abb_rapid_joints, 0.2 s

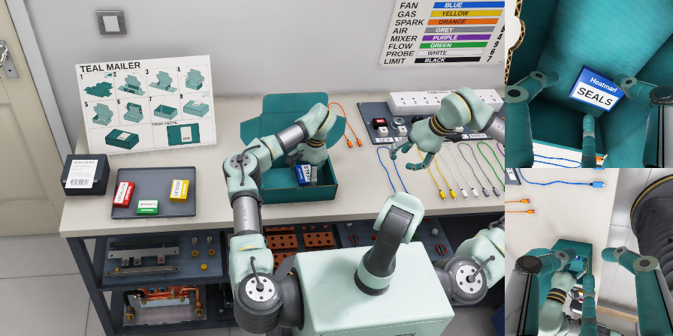R joints 116 60 -84 115 -105 109 54, 444 -252 1050, 25 25 -94, -85 51 -9, 40, tips 0 -28 147, 24 14 147, -24 14 146. L joints 88 3 -80 67 -140 119 82, 576 -33 865, 7 0 -100, 52 85 4, 80, tips 0 45 146, 46 -26 147, -39 -23 146. Torso joints 248. Base. Camera -416 333 1977, 67 -13 -73, -14 -99 4
T_ROB_R: MoveAbsJ [116.4,59.9,-84.3,114.7,-105.4,108.8,53.9], vmax, fine, tool0;
T_ROB_R: g_MoveTo 39.6;
T_ROB_R: Set_thumb [0.0,-27.8,146.6];
T_ROB_R: Set_index [24.2,13.9,146.7];
T_ROB_R: Set_middle [-24.0,13.8,146.3];
T_ROB_L: MoveAbsJ [88.3,2.6,-80.2,67.1,-139.5,118.6,81.9], vmax, fine, tool0;
T_ROB_L: g_MoveTo 79.8;
T_ROB_L: Set_thumb [0.0,45.4,146.4];
T_ROB_L: Set_index [45.6,-26.5,147.4];
T_ROB_L: Set_middle [-39.4,-22.8,146.3];
Set_torso [248.2];
Set_base [0.0,0.0,0.0];

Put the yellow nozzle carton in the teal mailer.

T_ROB_R: Set_thumb [0.0,-27.6,146.4];
T_ROB_R: Set_index [24.1,13.8,146.6];
T_ROB_R: Set_middle [-23.4,13.4,146.6];
T_ROB_L: MoveAbsJ [93.9,4.5,-80.0,69.6,-136.7,123.1,80.4], vmax, fine, tool0;
T_ROB_L: g_MoveTo 75.9;
T_ROB_L: Set_thumb [0.0,45.2,146.4];
T_ROB_L: Set_index [39.9,-23.4,146.4];
T_ROB_L: Set_middle [-40.3,-23.3,146.3];
Set_base [0.2,-0.2,0.0];
